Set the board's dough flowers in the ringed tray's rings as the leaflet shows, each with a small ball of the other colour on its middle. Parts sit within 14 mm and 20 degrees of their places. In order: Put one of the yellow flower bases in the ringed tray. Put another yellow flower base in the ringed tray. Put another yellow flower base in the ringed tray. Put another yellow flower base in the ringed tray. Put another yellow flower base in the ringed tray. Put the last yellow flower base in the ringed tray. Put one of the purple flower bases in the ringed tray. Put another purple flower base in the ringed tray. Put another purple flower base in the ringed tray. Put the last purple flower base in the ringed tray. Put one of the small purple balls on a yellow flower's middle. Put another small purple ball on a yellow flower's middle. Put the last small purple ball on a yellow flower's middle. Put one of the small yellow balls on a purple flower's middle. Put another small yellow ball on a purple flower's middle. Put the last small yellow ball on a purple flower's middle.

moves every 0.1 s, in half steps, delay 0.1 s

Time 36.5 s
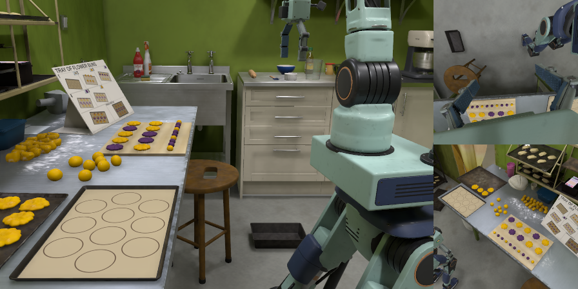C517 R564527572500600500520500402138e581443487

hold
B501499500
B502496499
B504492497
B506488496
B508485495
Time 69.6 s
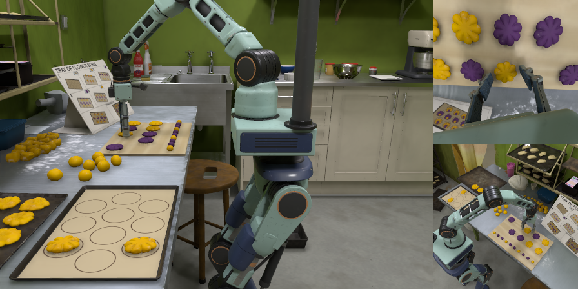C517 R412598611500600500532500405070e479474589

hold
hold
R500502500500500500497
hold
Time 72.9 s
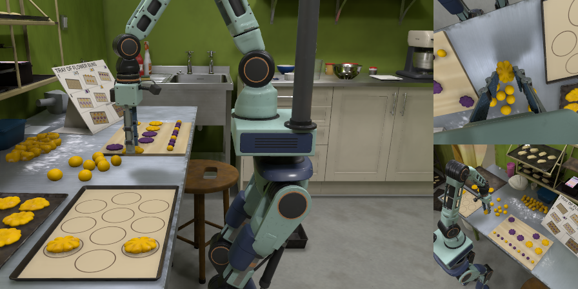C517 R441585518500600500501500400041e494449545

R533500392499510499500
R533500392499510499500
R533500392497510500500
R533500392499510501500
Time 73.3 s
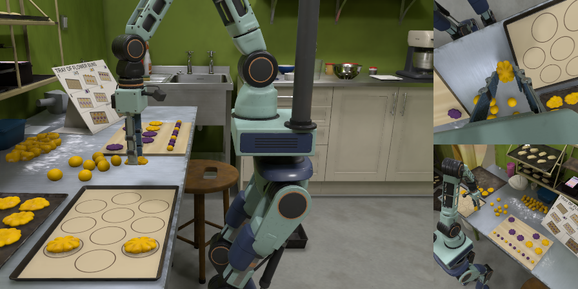C517 R448585495500600501493501400041e493449534

R533498392500510500500
R533500392499510499500
R532500394497512500500
R533502395497510500500e488520448
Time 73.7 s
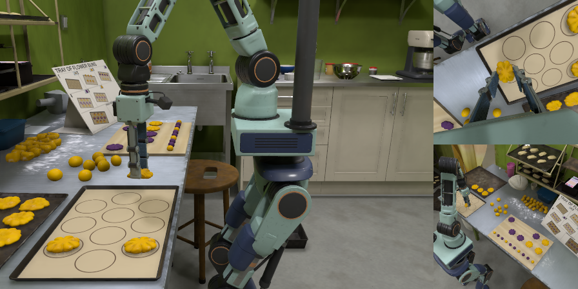C517 R456585471500600501485501401041e492452523

R533506392497510500500e486526444
R531520395499510499500e486534436
R531532401499510499500e487540431
R524550427e486542438
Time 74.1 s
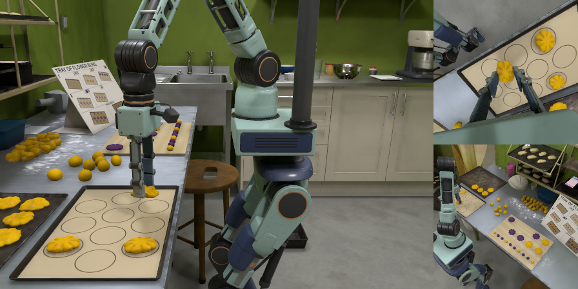C517 R463588448501600501478501403041e489458510

R514562455499504501500e484540450
R505554480
R500536494
R499520501
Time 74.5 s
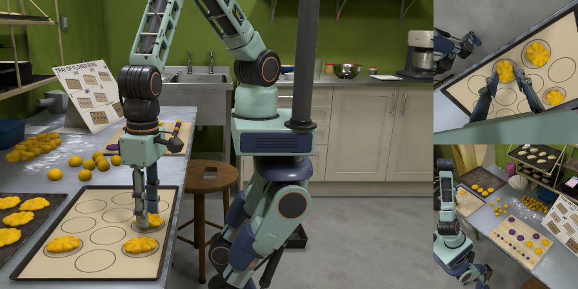C517 R466599439500600501475501403041e486466498

R500510503499500501523
hold
R500500500
hold
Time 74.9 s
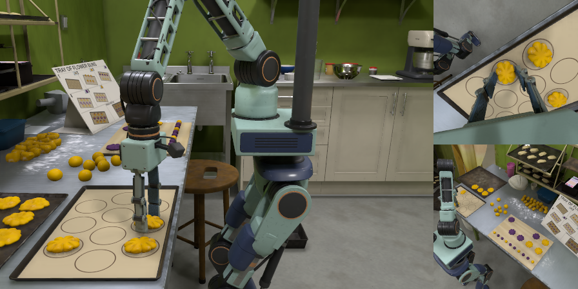C517 R466601440500600500475500403059e486467497

hold
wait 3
R500478500
R499456504
R496436529
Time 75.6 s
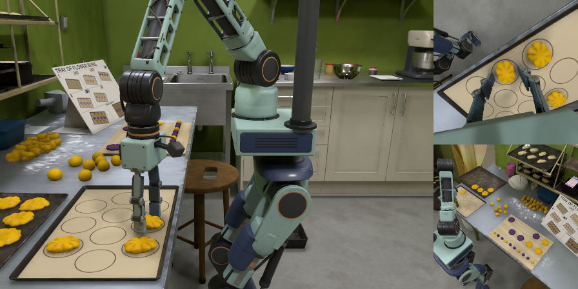C517 R466599440500600500475500403064e486467498

R493432558500502500508
R487450586
R483472601
R484488610501502499500
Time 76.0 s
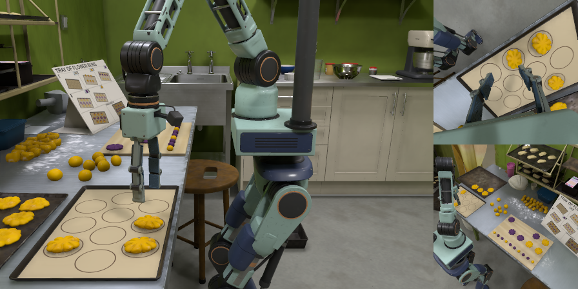C517 R464586451499600500474499403072e491457510

R484496610
R484500613501502499500
R484500610501502499500
R482500611
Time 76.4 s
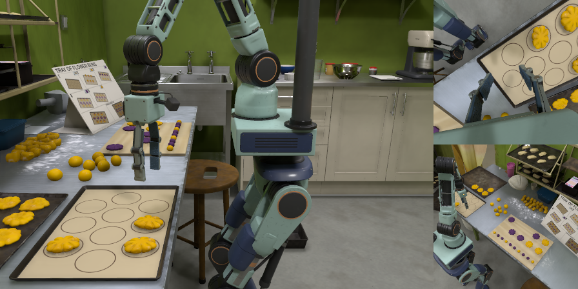C517 R460585475500600499473499404072e496450524

R484500613503502500500
R482500611
R482500611501502499500
R482500611501504499500
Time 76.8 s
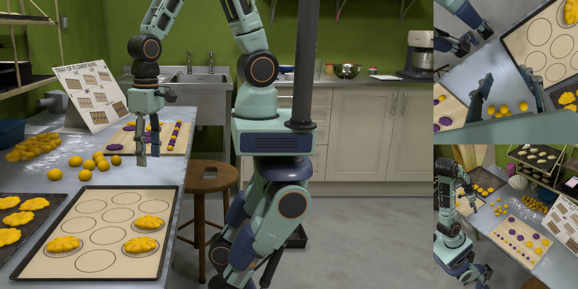C517 R456585500500600499472499404072e500446534

R482500611
R484500610501502501500
R484500613e506498538
R484500615503502500500e502500540
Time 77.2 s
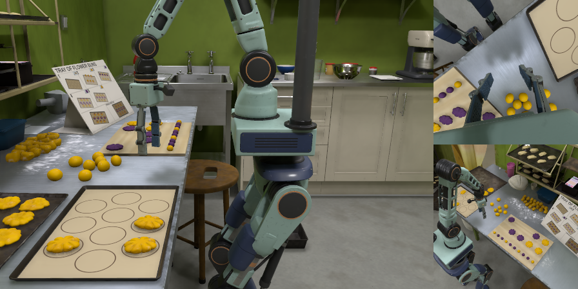C517 R452585524500600499470499405072e503445542

R483500614503502500500
R482500611503502500500
R484500613
R482500611503502500500
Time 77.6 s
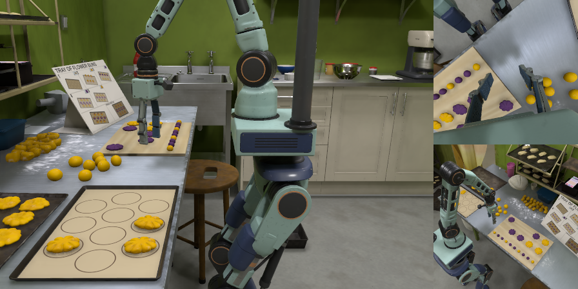C517 R449585549500600499468499405072e503445550

R482500611
R484500613503502500500
R484500610501504501500
R482500611
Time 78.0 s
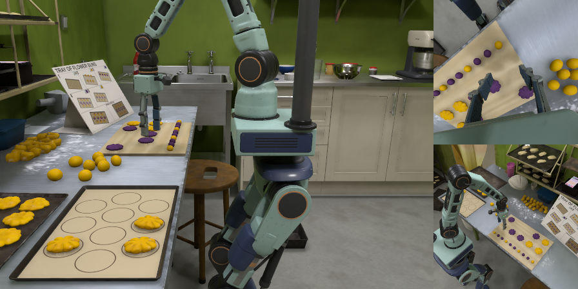C517 R445585573500600499467500405072e500448559

R484500613
R484500613503502500500
R484500610
R482502611503502500500
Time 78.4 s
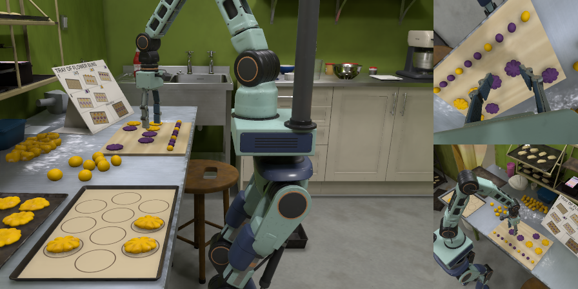C517 R441585597500600499466499406072e496452570

R484504610e487534559
R482508608501502501500
R485514605501504501500
R489522574
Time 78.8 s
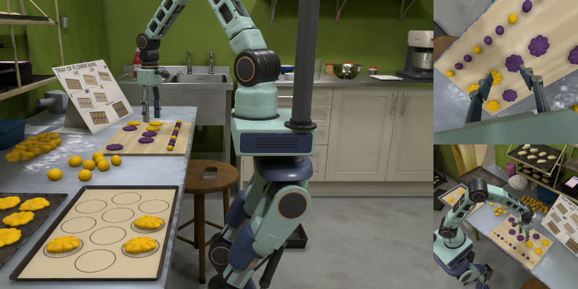C517 R437586622500600500465500406072e493460583

R493524543
R497516519
hold
hold
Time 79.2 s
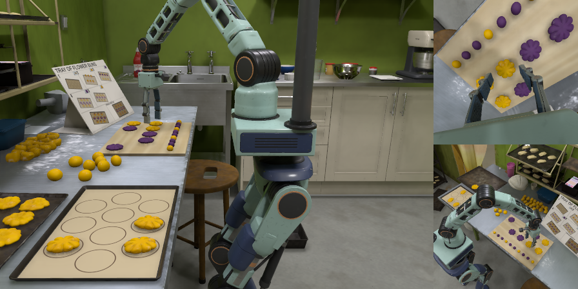C517 R436590633500600500463500407072e490466590

hold
hold
R497518497
R494536495
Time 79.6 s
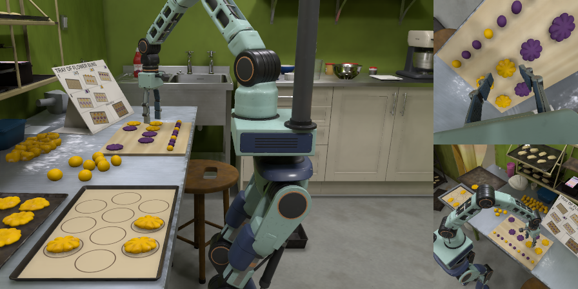C517 R436590633500600500463500407072e490466589

R496540496
R499534499500500500471
R500520500
R500508500
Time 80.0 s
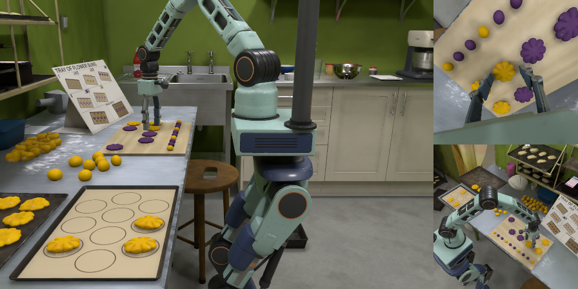C517 R435598632500600500463500407071e487469592

hold
hold
R500502500500500500497
hold
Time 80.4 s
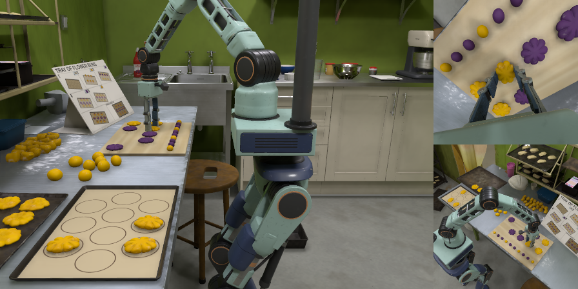C517 R435599632500600500463500407044e487470592

hold
R500500500
R500488500
R500472500
R500454500
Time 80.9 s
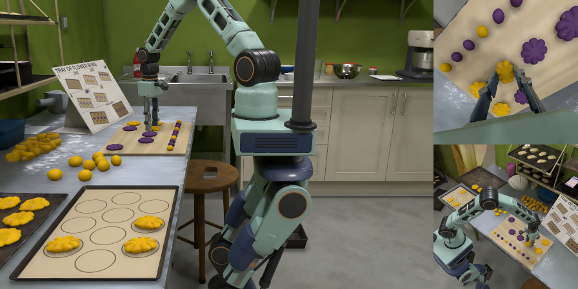C517 R435598632500600500463500407041e487469592

R500450500
R500466500
hold
hold
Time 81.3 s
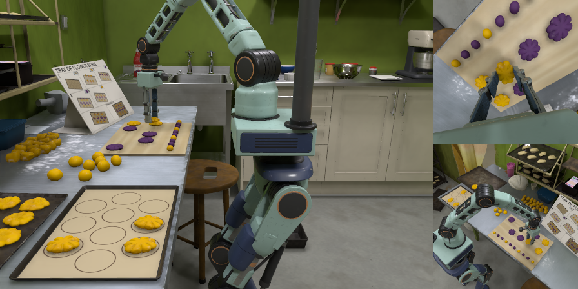C517 R435589632500600500463500407041e490465589

hold
R499490483500498500500
R498480460500496500500
R497478427500494500500
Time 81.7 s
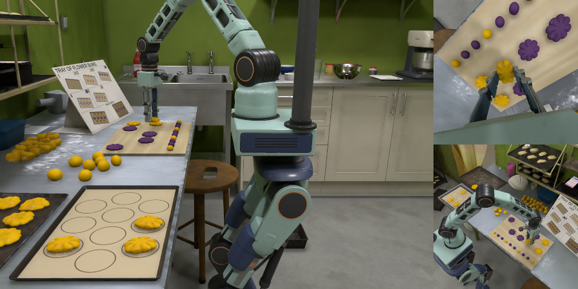C517 R435588631500600500464500407041e490465588

R495486401500490500500
R493492388499488499500
R493496388499490499500
R495500387499490499500
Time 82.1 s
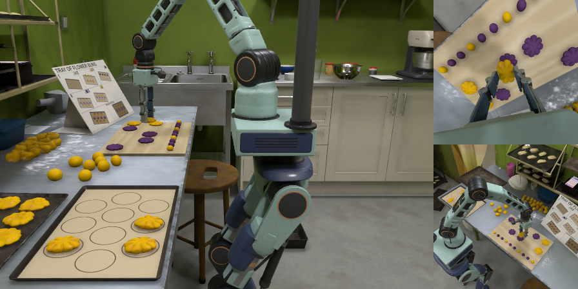C517 R434585612500600500470500405041e492458578

R496500386499488499500
R493500388500488500500
R493500388500488500500
R495500384499488499500
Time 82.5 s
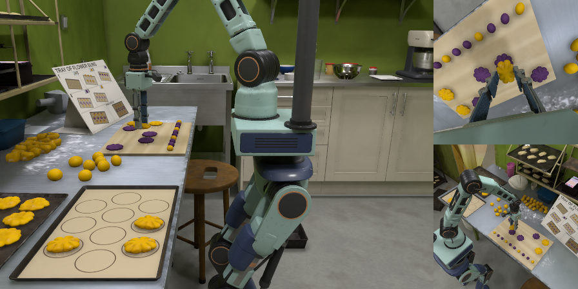C517 R433585587500600501478501402041e493453567

R495498384497488500500
R493500388497490500500
R495500387499490499500
R495500384499488499500e491498468
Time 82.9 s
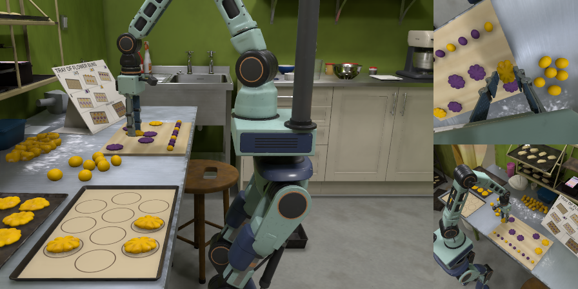C517 R432585562500600500487500401041e492451557

R495500387499488501500e492500471
R495500390499490501500
R496500386499488499500
R495500387499488499500
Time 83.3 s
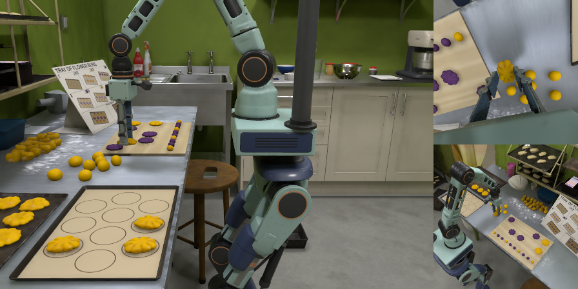C517 R431585538500600500495500400041e490451549

R492500390499488501500
R493500388499490501500
R495500384499490499500
R495500390499488499500
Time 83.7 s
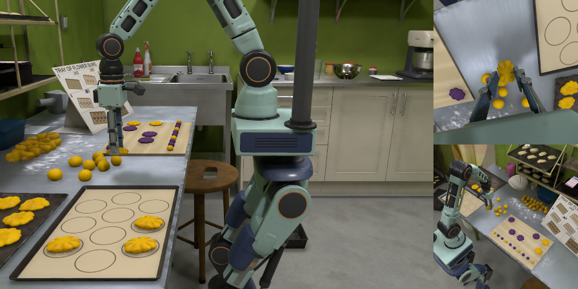C517 R430585513500600500504500400041e486453540

R495500387499488501500
R495500384499488501500
R495500387499488501500
R495500390499490501500
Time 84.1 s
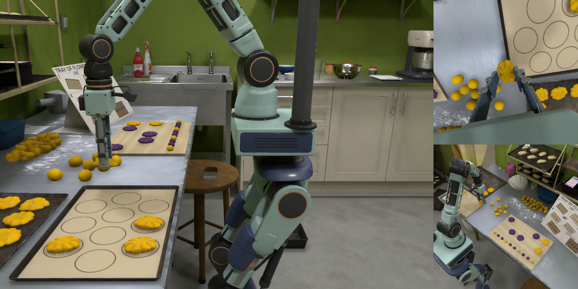C517 R429585488500600501513501401041e481457529

R495500387497490500500
R493502386499488499500
R493508388500488500500e473546446
R496518388499488501500
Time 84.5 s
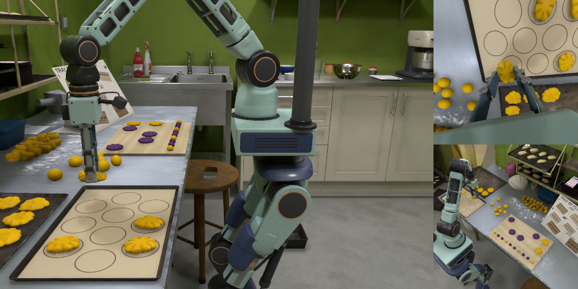C517 R428585464501600500521500402041e476465517

R497530400499490501500
R495548425499492501500
R496564453
R498556479
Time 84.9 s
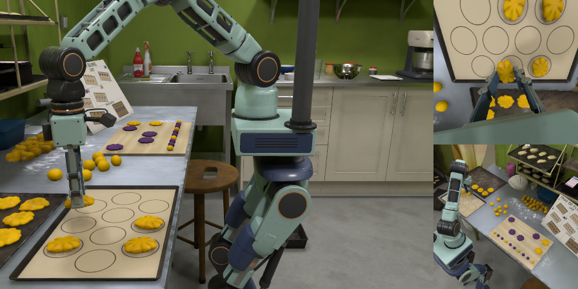C517 R427592442501600501528501404041e470477504

R500536494
R499518501
R499508501499498501523
hold
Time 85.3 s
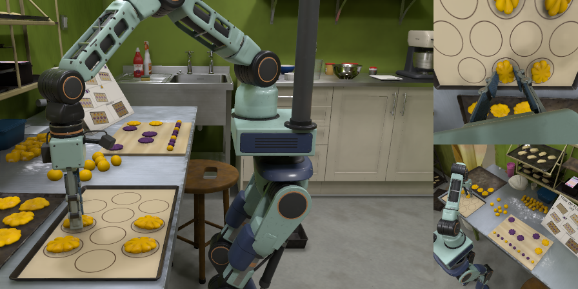C517 R427600439500600500528500404041e468483500

hold
hold
hold
hold
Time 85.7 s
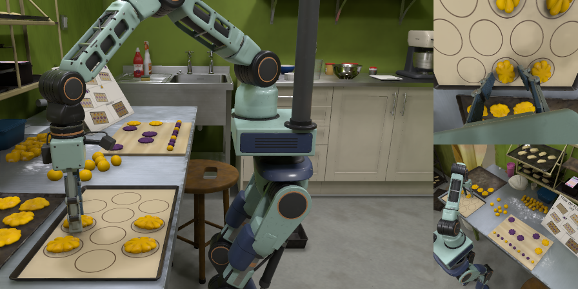C517 R427601439500600500529500404064e468483500

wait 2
R501480501
R500458506
R501438528500502500500
R502432554500504500508
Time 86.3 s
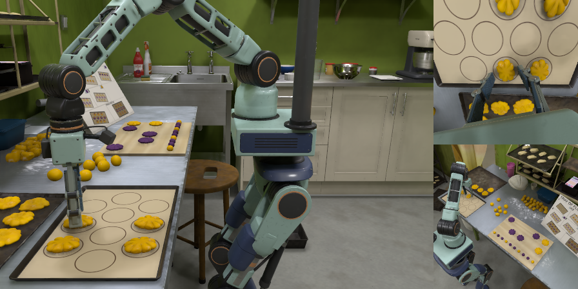C517 R427596440500600500529500404064e469480502

R502446583
R505470602501502499500
R505488607500504497500
R504496609501504499500
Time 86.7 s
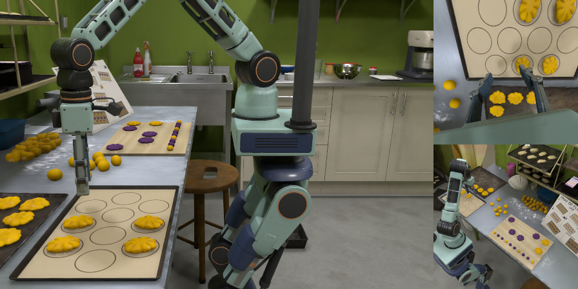C517 R427585456499600500527500404072e474467514

R505498610501504499500
R504500609501504499500e516472560
R504500612501504499500
R504500612501504499500
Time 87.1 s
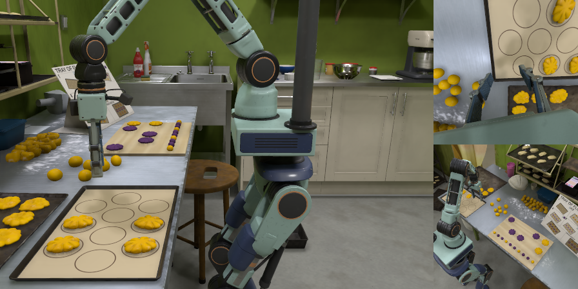C517 R428585480500600499524499403072e479459527

R505500610501504499500
R505500610503504500500
R504500612501504501500
R505500610500504500500
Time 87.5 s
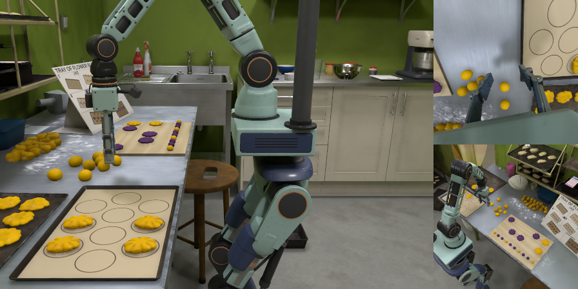C517 R429585505500600500521500402072e484454538

R504500612501504499500
R504500612501504499500
R504500609501504499500
R505500613503504500500
